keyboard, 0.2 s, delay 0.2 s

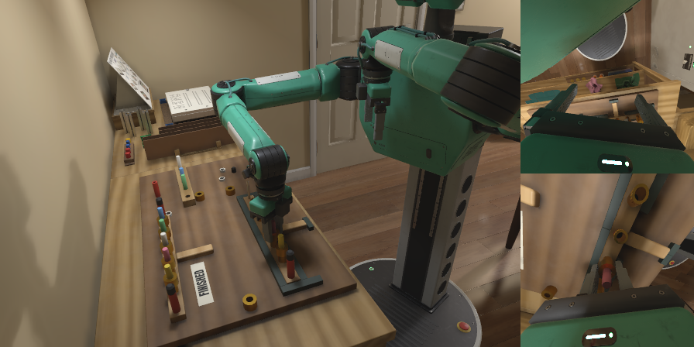R -12 597 730, -1 100 0, 65 0 76, 31. L 266 384 882, 1 100 1, -6 1 -100, 110. Base. Camera 678, -4 50 87, 100 8 0

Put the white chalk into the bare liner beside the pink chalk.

R> r1 z15
